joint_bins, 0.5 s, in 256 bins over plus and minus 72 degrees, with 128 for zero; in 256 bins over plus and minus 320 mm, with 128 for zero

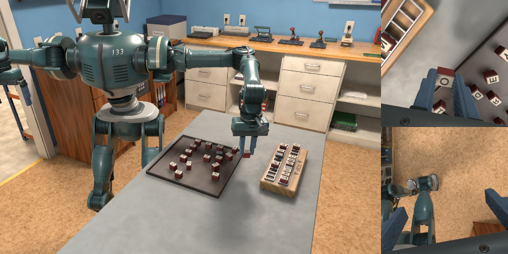R joints 110 85 -84 138 -69 106 -124, 270 -310 1076, 0 0 -100, 0 -100 0, 110. L joints 52 94 -56 95 -88 86 8, 351 548 957, -1 0 -100, 10 -99 0, 23. Torso joints 402. Base. Camera 1123 431 1488, -86 -8 -50, -9 100 -1

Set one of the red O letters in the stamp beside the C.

128 128 128 128 128 128 128 255 124 127 128 81 132 128 43 32 128 128 128 128
